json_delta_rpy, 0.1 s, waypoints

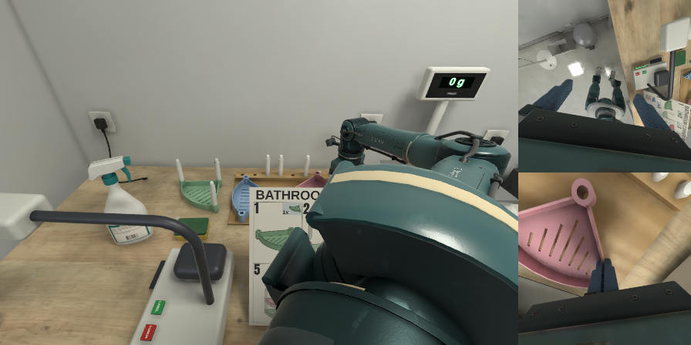R 166 -733 86, -1 -1 -100, -32 -95 1, 2. L 403 106 516, 0 0 -100, 0 -100 0, 110. Base. Head -58 34. Camera 76 -75 567, 43 -70 -57, -85 -52 0

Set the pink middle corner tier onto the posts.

{"right": {"position": {"x": 4.4, "y": 4.0, "z": 2.3}, "rotation": {"roll": 0.2, "pitch": -0.1, "yaw": -0.3}, "grip": 0.00}, "left": {"position": {"x": -0.3, "y": -0.2, "z": -0.6}}, "base": {"forward": -0.2, "left": 0.0, "turn_left": 0.0}, "head": {"pan": 0.1, "tilt": 0.0}}
